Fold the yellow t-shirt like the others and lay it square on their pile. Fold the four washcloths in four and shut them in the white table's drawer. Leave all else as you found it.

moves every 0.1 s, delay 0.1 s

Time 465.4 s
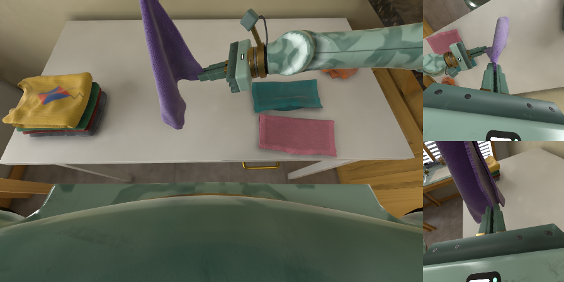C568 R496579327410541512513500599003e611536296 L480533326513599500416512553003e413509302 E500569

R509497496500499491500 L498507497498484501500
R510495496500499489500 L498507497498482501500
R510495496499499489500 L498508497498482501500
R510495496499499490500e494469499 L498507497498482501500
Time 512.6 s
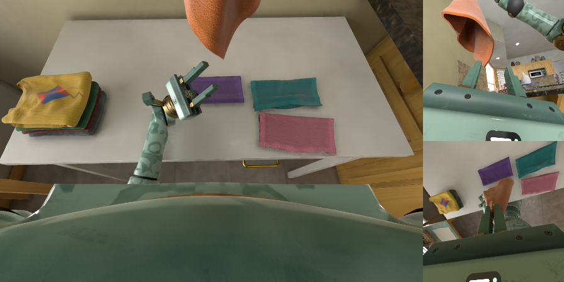C568 R510490337489599509599511491006e554474284 L503569318569428505539531413047e452610243 E500569

hold
L500499499
hold
hold
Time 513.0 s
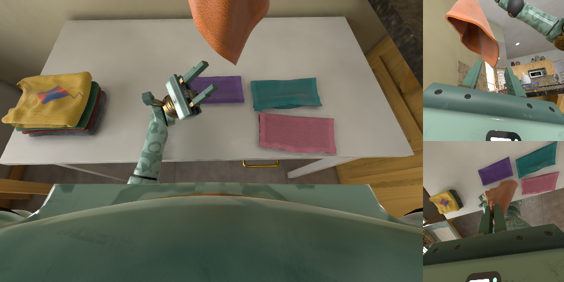C568 R510490337489599508599511492006e554474284 L503569318569428505538531413047e452610243 E500569

hold
hold
hold
hold
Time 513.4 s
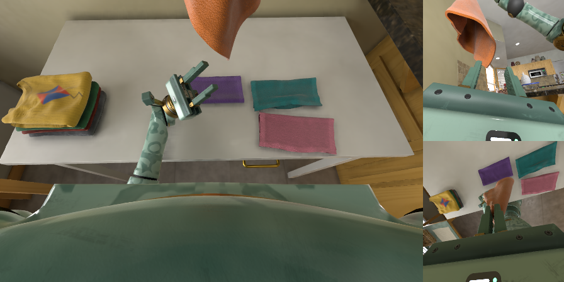C568 R510490337489599508599511492006e554474284 L503569318569428505538531413047e452610243 E500569

hold
hold
hold
hold
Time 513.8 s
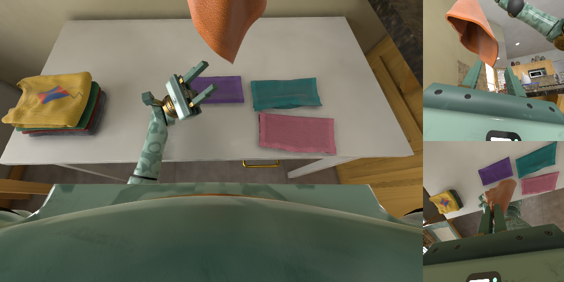C568 R510490337489599509599511492006e554474284 L503569318569428505538531413047e452610243 E500569

hold
hold
hold
hold
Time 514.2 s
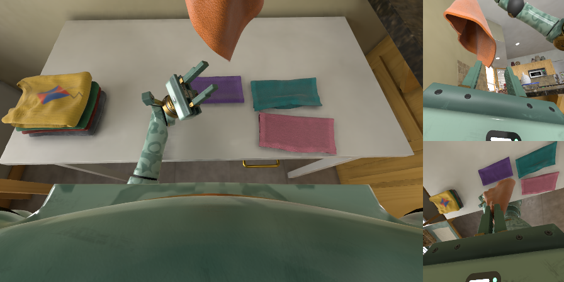C568 R510490337489599509599511492006e554474284 L503569318569428505538531413047e452610243 E500569

hold
hold
hold
hold
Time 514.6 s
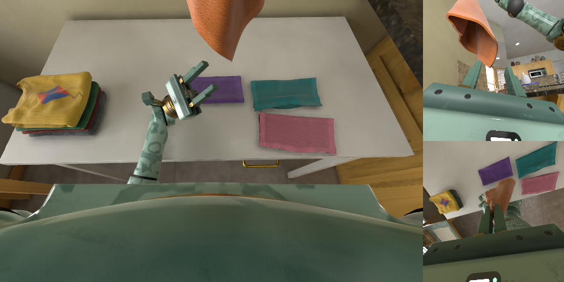C568 R510490337489599508599511492006e554474284 L503569318569428505538531413047e452610243 E500569

hold
hold
hold
hold
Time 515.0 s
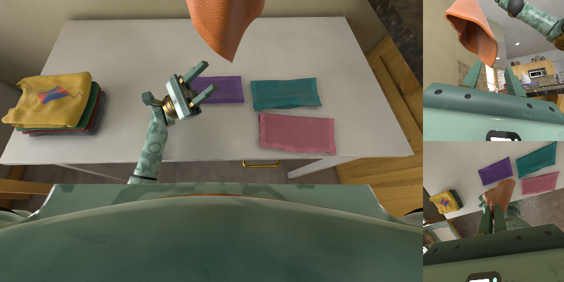C568 R510490337489599509599511492006e554474284 L503569318569428505538531413047e452610243 E500569

hold
hold
hold
hold
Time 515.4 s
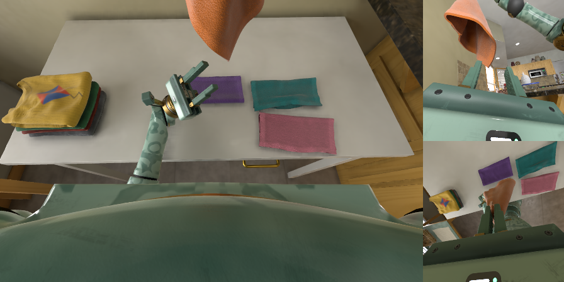C568 R510490337489599508599511492006e554474284 L503569318569428505538531413047e452610243 E500569

hold
hold
hold
hold
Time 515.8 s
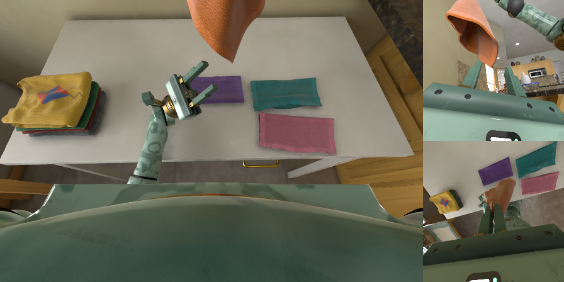C568 R510490337489599508599511492006e554474284 L503569318569428505538531413047e452610243 E500569

hold
hold
hold
hold
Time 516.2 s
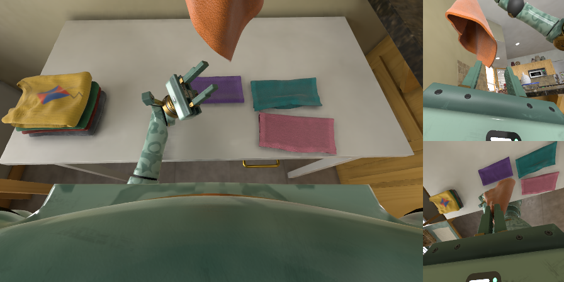C568 R510490337489599508599511492006e554474284 L503569318569428505538531413047e452610243 E500569

hold
hold
hold
hold
hold
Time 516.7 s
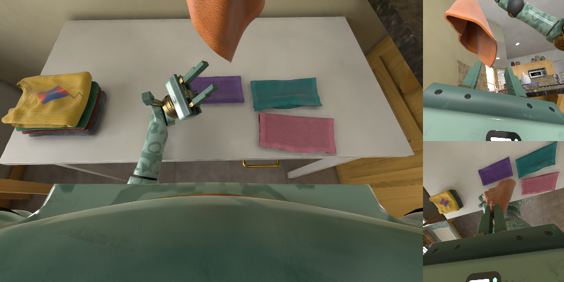C568 R510490337489599508599511492006e554474284 L503569318569428505538531413047e452610243 E500569

hold
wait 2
Le486501503
L500499500e474501506
Le475500507
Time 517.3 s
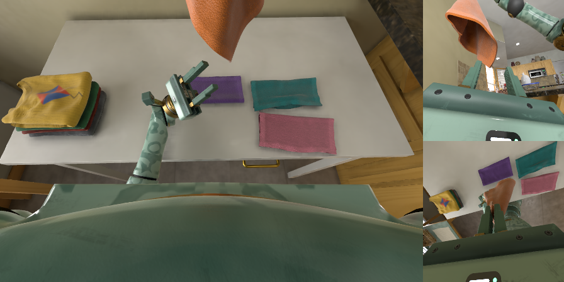C568 R510490337489599509599511492006e554474284 L503569318569428505538530413047e446610244 E500569

L502498500500499500500
L507497501499498499500
L512495502497497498500
L515493504496496497500
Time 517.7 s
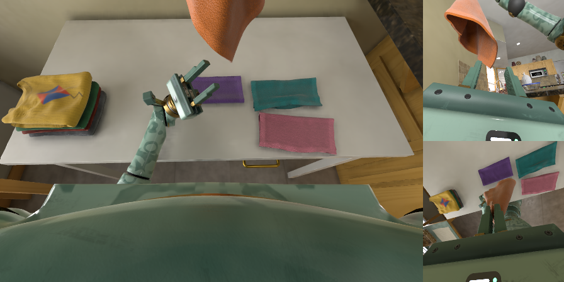C568 R510490337489599508599511492006e554474284 L505568318568427508540529413047e447610244 E500569

L516491505495495496500e518500495
L516489505495495496500e514499496
L515487505496496497500e508499500
L513485505497497498500e503499505
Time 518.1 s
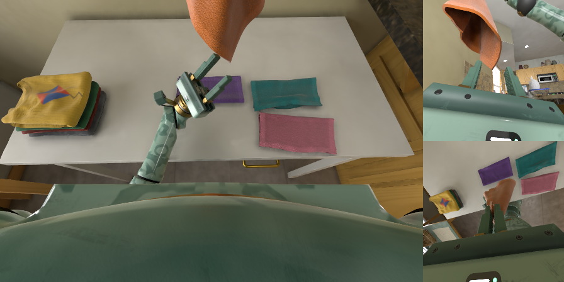C568 R510490337489599509599511492006e554474284 L512564321563425517547521414047e452610243 E500569

L510486504e502499505
L507489502499499499500e503499504
L504494501
hold
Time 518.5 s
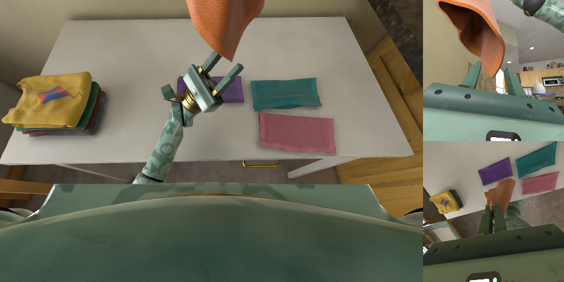C568 R510490337489599508599511492006e554474284 L516559322562424520550518415047e453609244 E500569

L500499500
hold
hold
L500500499500500500460
L500500499500500500460
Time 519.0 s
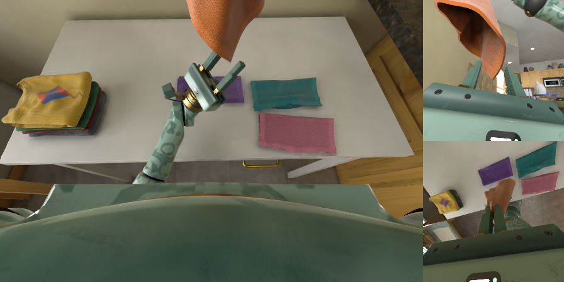C568 R510490337489599508599511492006e554474284 L516559322562424520550518415047e453609244 E500569

L500499499500500500460
L500499500500500500492
L500500500500500500495
hold
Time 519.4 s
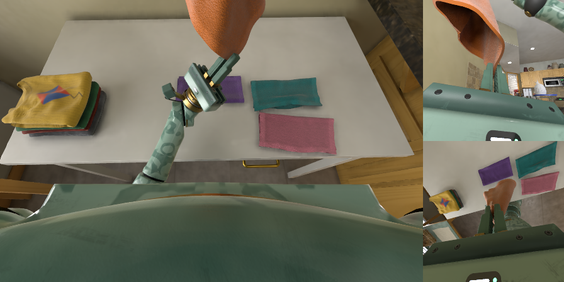C568 R510490337489599509599511492006e554474284 L516559322562424520550518415005e454609245 E500569

hold
hold
hold
hold
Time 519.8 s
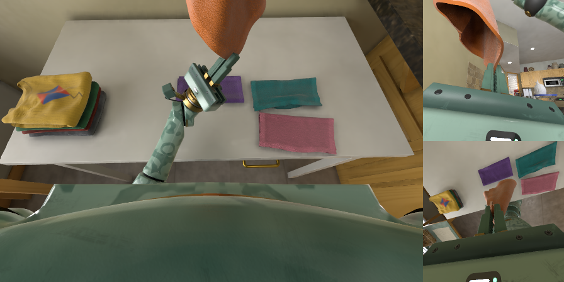C568 R510490337489599509599511492006e554474284 L516559322562424520550518415003e454609244 E500569

hold
hold
hold
hold
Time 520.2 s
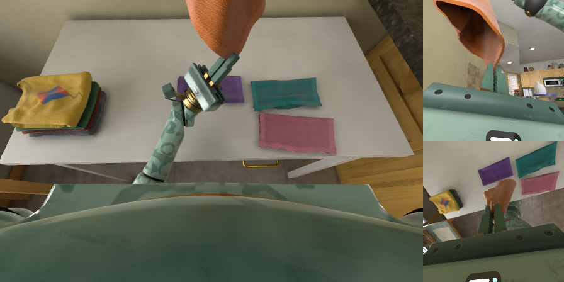C568 R510490337489599508599511492006e554474284 L516559322562424520550518415003e454609244 E500569

hold
hold
R503502499500497499500 L498498499499500504500e497501497
R505505499500494499500 L496498500497500509500e491502496
R507508497500490499500 L493497500496501513500
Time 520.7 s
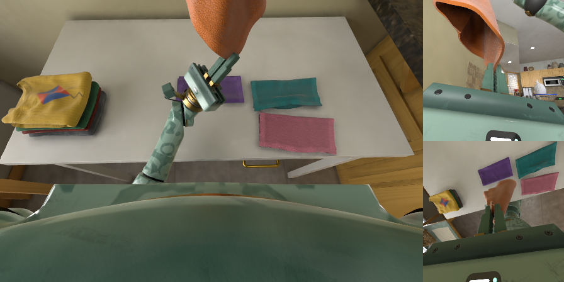C568 R511491337490599508599510494006e556473284 L516559322565427521549519415003e452610243 E500569

R509510496500487499500 L491496500495501516500
R510512497500485499500 L490495500495501517500
R510512497500485499500 L490495500495501517500
R511512497500486499500 L490495500495501517500
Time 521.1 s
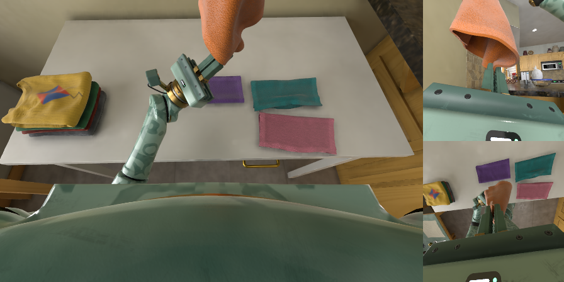C568 R514495336490599507599509514006e565474286 L512557322580445525543523413003e433609248 E500569

R510513496500486499500 L491494500495501517500
R510513496499485499500 L492494500495501518500e434467535
R509513496499485499500 L492494499495501518500e433454540
R509513497500486499500 L491494499495502518500e437443540
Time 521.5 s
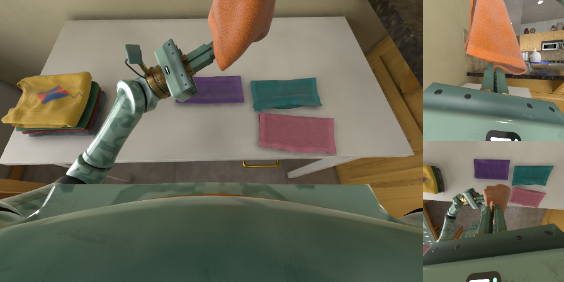C568 R519501335490599504594508534006e573476287 L508555323591470528536527411003e406596262 E500569

R509513497500487498500 L491494499495502517500e446436537
R510514496500487499500 L490494500495501517500e458436531
R509514496500487499500 L489494501494500518500e472448521
R509514496500487499500 L490492501494501518500e483460515
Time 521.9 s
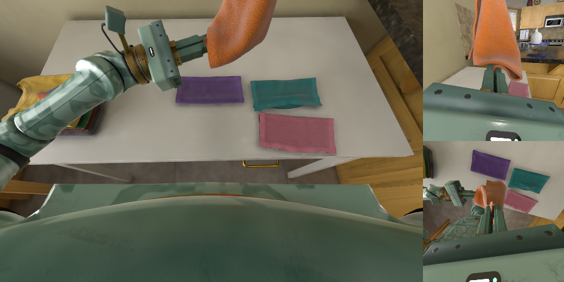C568 R522507333492600503585506552006e579478287 L503553323596495529529528408003e388571275 E500569

R508514496500488499500 L490492501494501518500
R508515496500488499500 L489492502494501518500
R508515496500488499500 L489492502495500518500
R509515496500488499500 L490491501495501517500
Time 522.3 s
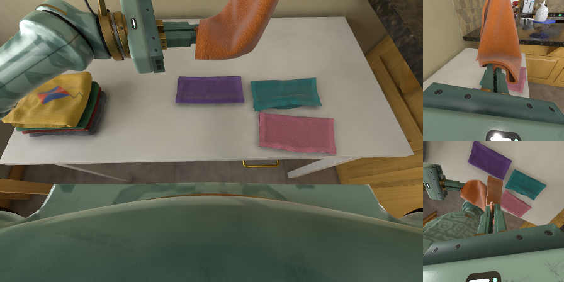C568 R526514332493600502574504567006e585481288 L499550324593523527521526406003e385556280 E500569

R508515496500487499500 L490491501494501517500
R507515496500487499500 L489491501494501518500
R507515497500488499500 L490491501495501518500
R507516496500488499500 L490490501495501518500
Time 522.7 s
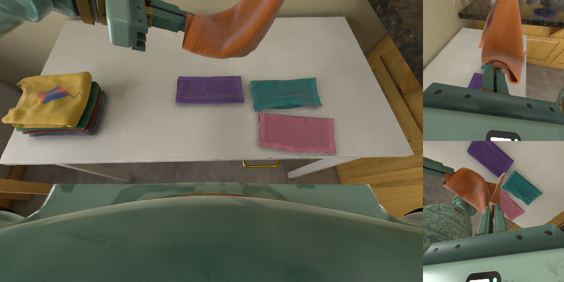C568 R529521331494600501561503579006e590483289 L494546324584548524514523404003e386543286 E500569

R507517496500487499500 L490490501495501518500
R506517497500487499500 L490490501495501518500
R506516497500487499500 L491491500495501518500
R506517496500487499500 L490491500495501518500
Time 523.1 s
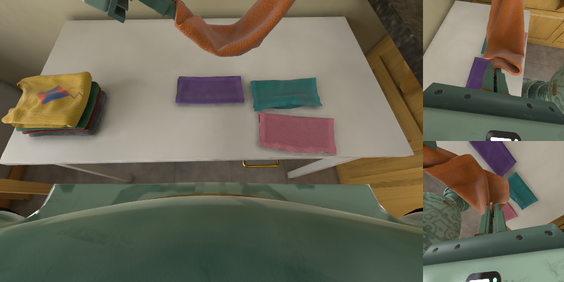C568 R532528330496600500545502589006e594487290 L489542325569570518508518402003e390530292 E500569

R505517496500487499500 L490490501495501518500
R505517497500488499500 L490489501494501518500
R505518497500488498500 L491489501494500518500
R505518497500487499500 L491489501495500517500
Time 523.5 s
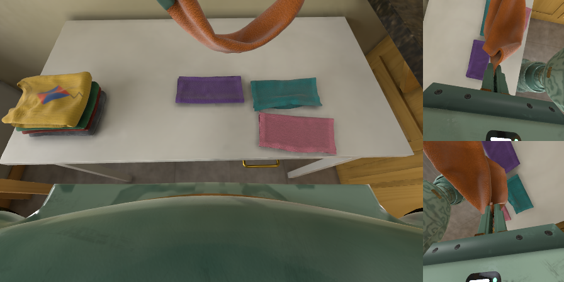C568 R534536329497600499528501596006e596490291 L485538326549586511503511401003e398516296 E500569

R505518497500487499500 L491489501495501518500
R504518497500487499500 L491488501495501518500
R504518497501488499500 L491488501495501517500
R503515497501490499500 L493490500496501513500
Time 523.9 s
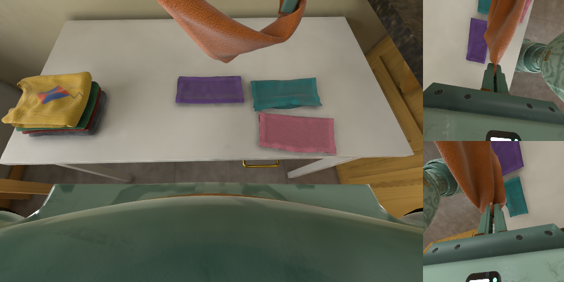C568 R536544328499600499509501600006e599494292 L481533326525597504500504400003e407503297 E500569

R502510498500493499500 L495493500498500510500
R501504499 L497496500
R500501499500499500500
L500500499499500500500
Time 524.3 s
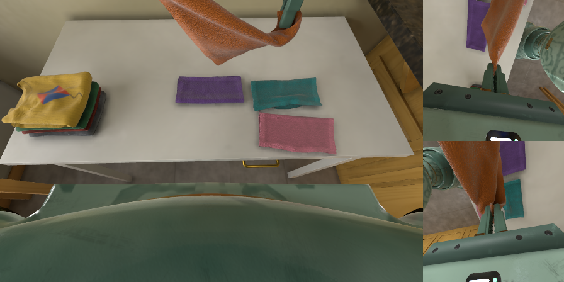C568 R537548327500600500501500600006e600495292 L479530327514599501500501400003e411498296 E500569

hold
hold
hold
hold
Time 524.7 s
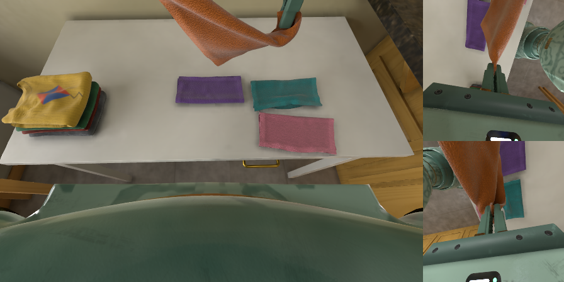C568 R537548327500600500501500600006e600495292 L479530326514599500500500400003e411498296 E500569

hold
hold
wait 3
R499504499500500504500
R498508499500500508500
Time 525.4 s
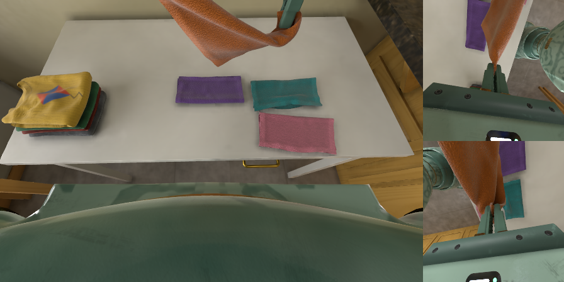C568 R537548327500600500501500600006e601496292 L479531326514599500500500400003e411498297 E500569

R497512499500500513500
R496514499500500516500
R495516499500499517500
R495516499500499517500
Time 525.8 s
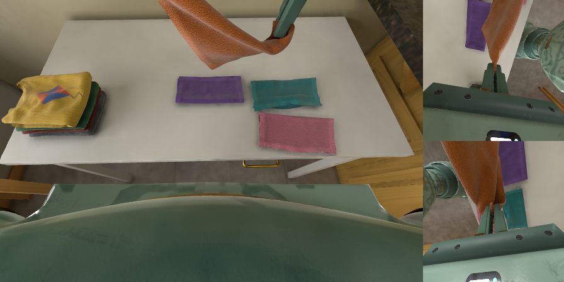C568 R535554327480598500501500600006e610506291 L479531326514599500500500400003e411498297 E500569

R495515499500500517500
R494515498500500518500
R494515498500500518500
R495515499500500517500
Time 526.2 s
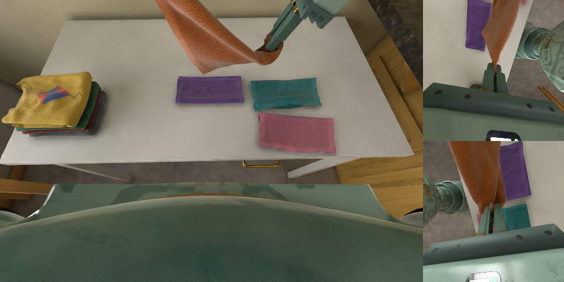C568 R533560327456590500500500600006e619518288 L479531326514599500500500400003e411498297 E500569

R495514499500500517500
R494514498500500517500
R493515499500500518500
R493514499500500518500
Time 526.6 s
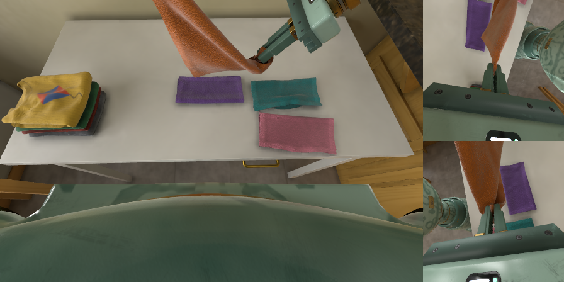C568 R530567327435576500500500600006e625530283 L479531326514599500500500400003e411498297 E500569

R493514499500500517500
R492513499500500517500
R490513499500500517500
R490513499500500517500e502523493
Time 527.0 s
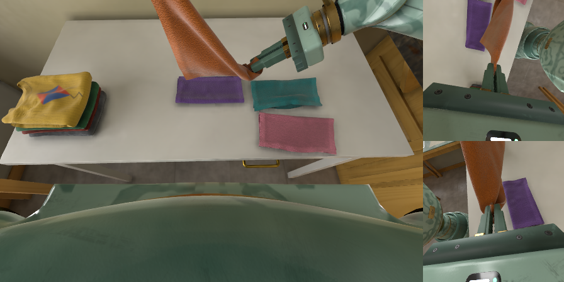C568 R527573327418557500500501600006e627541279 L479531326514599500500500400003e411498297 E500569

R490513499500500517500
R489513499501500517500
R489513499500500517500
R489512499500500517500
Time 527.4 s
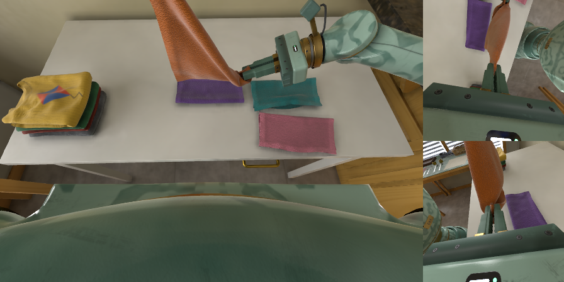C568 R523579327406535500500500600006e626553277 L479531327514599500500500400003e411498297 E500569

R491510499500500514500
R494507499500500509500
R497503499501500505500
hold
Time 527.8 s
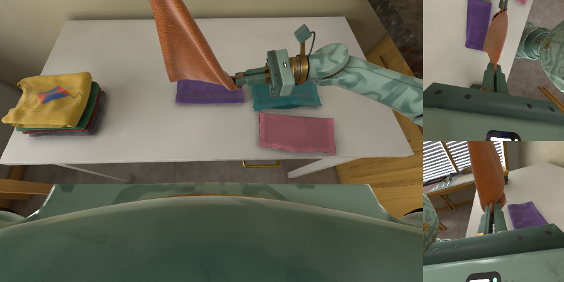C568 R519583327402518500500500600006e623562275 L479531326514599500500500400003e411498297 E500569

R500500499500500500500
hold
hold
hold
R503499499500500500540
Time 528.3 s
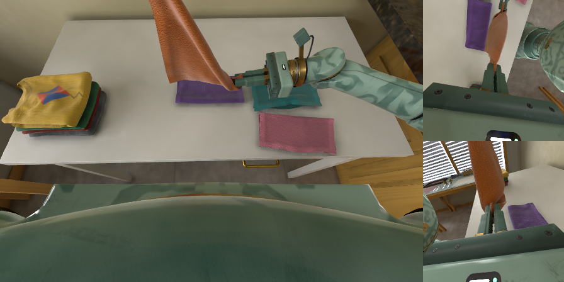C568 R519583326402517500500500600006e623562275 L479531326514599500500500400003e411498297 E500569

R506499499
R510499499
R512498498
R513498498
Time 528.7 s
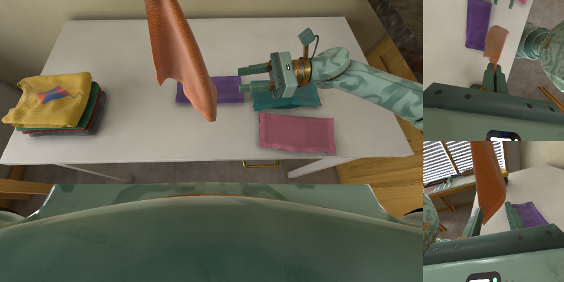C568 R523583326402517500500500600046e625561273 L479531326514599500500500400003e411498297 E500569

R513499498
R510499499
R507499499
hold
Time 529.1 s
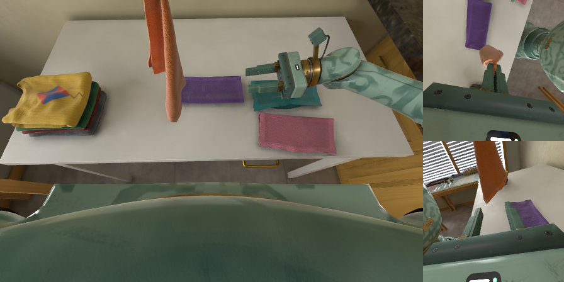C568 R528582326402517500500500600046e627560271 L479531327514599500500500400003e411498297 E500569

hold
hold
hold
hold
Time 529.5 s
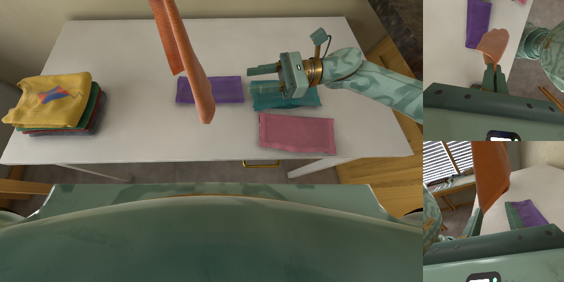C568 R528582326401517500500500600046e627560270 L479531327514599500500500400003e411498297 E500569

hold
hold
hold
hold
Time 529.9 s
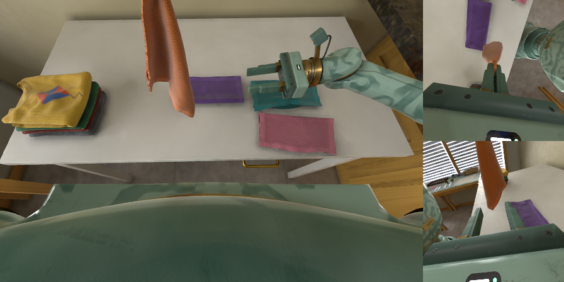C568 R528582326401517500500500600046e627560271 L479531326514599500500500400003e411498297 E500569

hold
hold
hold
hold
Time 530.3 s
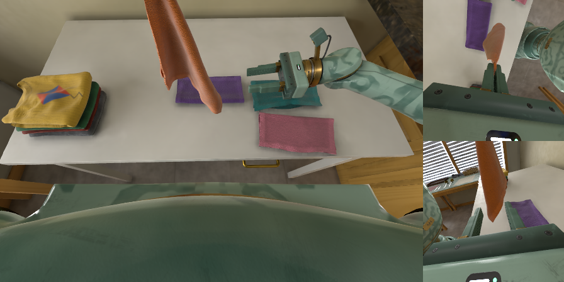C568 R528582326401517500500500600046e627560271 L479531326514599500500500400003e411498297 E500569

hold
hold
hold
hold
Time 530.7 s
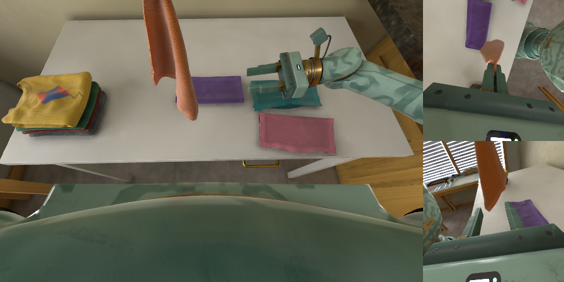C568 R528582326401517500500500600046e627560271 L479531326514599500500500400003e411498297 E500569

hold
hold
hold
hold
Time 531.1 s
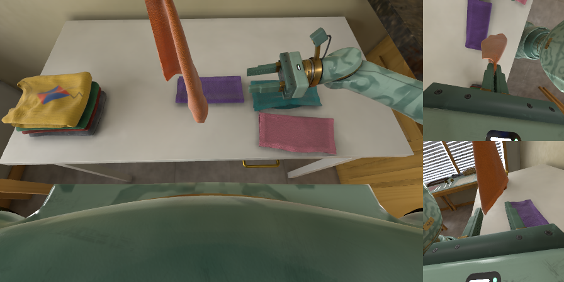C568 R528582326401517500500500600046e627560271 L479531326514599500500500400003e411498297 E500569

hold
hold
hold
hold
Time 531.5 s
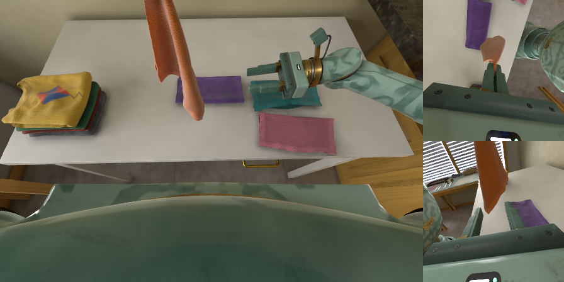C568 R528582326401517500500500600046e627560271 L479531326514599500500500400003e411498297 E500569

hold
hold
hold
hold
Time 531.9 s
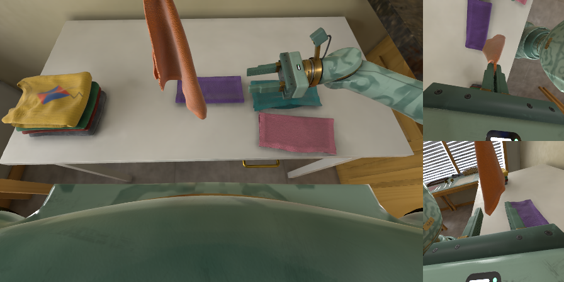C568 R528582326401517500500500600046e627560271 L479531326514599500500500400003e411498297 E500569

hold
hold
hold
hold
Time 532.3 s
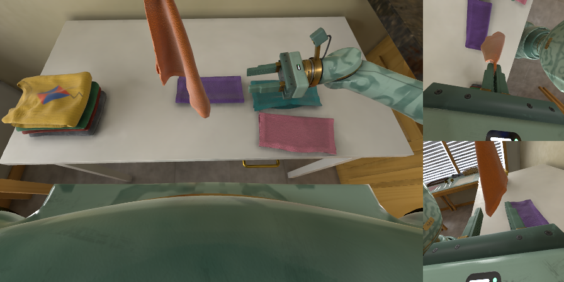C568 R528582326401517500500500600046e627560271 L479531326514599500500500400003e411498297 E500569

hold
hold
hold
hold
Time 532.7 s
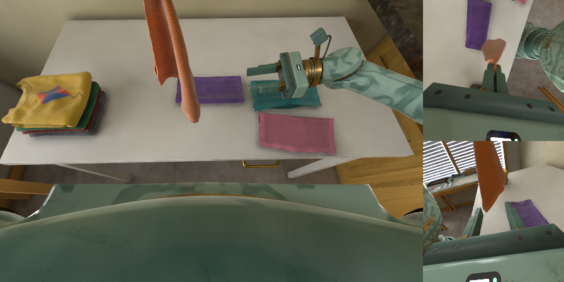C568 R528582326401517500500500600046e627560271 L479531326514599500500500400003e411498297 E500569

hold
hold
hold
hold
